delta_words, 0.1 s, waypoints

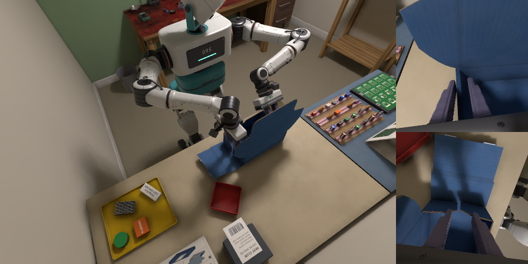R 74 744 475, 8 99 10, -53 -4 85, 42. L 292 762 548, 33 69 -65, -85 -9 -53, 26. Base. Camera 824, -8 80 59, 99 10 0

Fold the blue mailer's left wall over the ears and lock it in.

R right 1 down 11 near 2 tipaway 0 open 1 L right 5 down 25 away 1 tipnear 3 tipright 6 close 7 B500500500
